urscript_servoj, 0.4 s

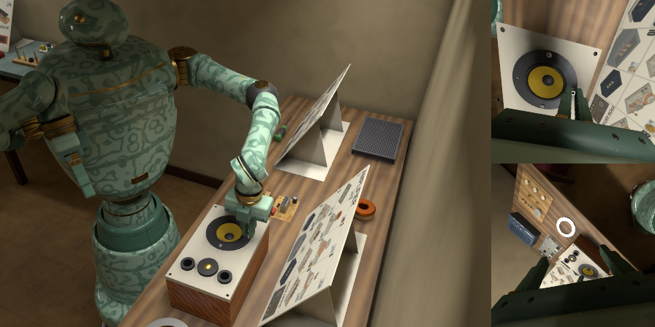R joints 120 60 -72 135 -125 125 134, 399 -226 368, 42 2 -91, -89 19 -40, 96. L joints 100 16 -95 70 -120 103 139, 584 81 157, 0 0 -100, 89 45 0, 8. Torso joints 272. Base. Camera 1134 -411 963, -59 52 -62, 66 76 0
servoj([2.1011, 1.0390, -1.2590, 2.3621, -2.1824, 2.1790, 2.3341]) # right
rq_move(32) # right
servoj([1.7490, 0.2706, -1.6582, 1.2172, -2.1014, 1.7972, 2.4243]) # left
rq_move(237) # left
set_torso([0.272])
set_base([0.000, 0.000, 0.0000])

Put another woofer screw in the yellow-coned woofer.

servoj([2.1010, 1.0382, -1.2593, 2.3618, -2.1827, 2.1791, 2.3343]) # right
servoj([1.7434, 0.2740, -1.6594, 1.2251, -2.1074, 1.7903, 2.4334]) # left
rq_move(254) # left
set_base([0.000, 0.000, 0.0002])
